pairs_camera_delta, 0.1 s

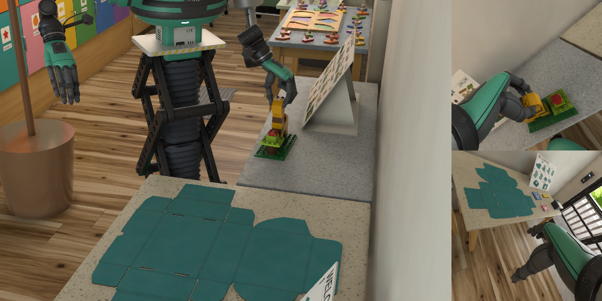R -422 -160 1631, -1 90 44, 44 40 -81, 96, tips 15 -12 123, 21 106 124, 4 106 125, -13 107 122, -28 104 102. L 167 -151 1877, -2 91 41, -95 -14 27, 25, tips 15 -23 125, 24 -64 126, 6 -64 125, -10 -43 56, -22 -41 51. Base. Camera 843, 2 -90 -44

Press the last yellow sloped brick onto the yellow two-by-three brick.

R: position x=+1 y=+0 z=-1 rotation rx=+0.0 ry=+0.0 rz=+0.0 | L: position x=+0 y=+3 z=+2 rotation rx=+0.4 ry=+0.0 rz=+0.0 grip=-15 thumb thumb_x=+1 thumb_y=-18 thumb_z=-5 index index_x=-1 index_y=+9 index_z=-3 middle middle_x=+0 middle_y=+8 middle_z=-3 ring ring_x=+0 ring_y=+0 ring_z=+0 little little_x=+0 little_y=+0 little_z=+0 | base forward=+0 left=+0 turn_left=+0.0
